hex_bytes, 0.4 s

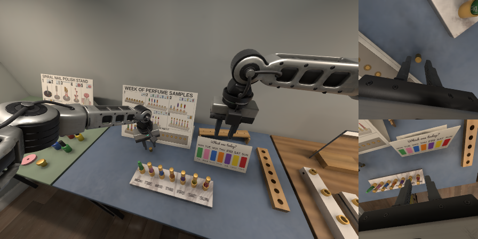R 145 288 270, 0 100 0, 97 0 -23, 32. L -151 503 385, 0 100 0, -93 0 -37, 32. Base. Camera 548, 0 64 76, 100 0 0

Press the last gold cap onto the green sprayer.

800800800800800800B4C7FF80A937800800800B4E800800800
